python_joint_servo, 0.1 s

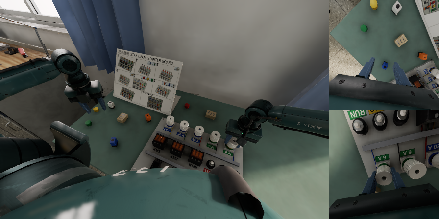R joints 92 29 -117 93 -90 64 -117, 465 -130 53, 0 0 -100, -2 100 0, 38. L joints 118 102 -118 121 85 -92 -119, 302 448 171, 2 -1 -100, 65 -76 2, 52. Torso joints 421. Base. Head 25 47. Camera 102 34 548, 62 29 -73, 42 -91 0
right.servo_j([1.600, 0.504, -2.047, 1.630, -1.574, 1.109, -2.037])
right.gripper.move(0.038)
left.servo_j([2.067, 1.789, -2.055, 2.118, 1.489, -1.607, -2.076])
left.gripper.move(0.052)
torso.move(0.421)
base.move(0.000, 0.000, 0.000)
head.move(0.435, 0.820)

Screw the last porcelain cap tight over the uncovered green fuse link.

right.servo_j([1.595, 0.505, -2.041, 1.629, -1.577, 1.113, -1.509])
right.gripper.move(0.000)
left.servo_j([2.067, 1.789, -2.056, 2.118, 1.488, -1.606, -2.077])
